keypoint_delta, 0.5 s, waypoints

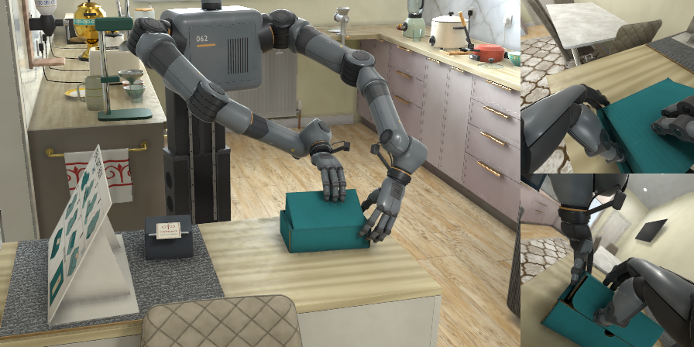R 207 701 1739, 7 90 -42, 13 -43 -89, 49, tips 17 14 124, 26 79 125, 6 80 125, -15 78 121. L 279 741 1671, -54 80 26, 2 -30 95, 83, tips 17 3 124, 28 -96 125, 6 -97 125, -17 -97 121. Base. Camera 1686, 0 34 94, 100 0 0

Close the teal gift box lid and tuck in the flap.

R502498489499497506495521534t501504500i500497500m500496500r500500500 L500503500499502495499498504t499497501i500500500m500500500r500500500 B500500500
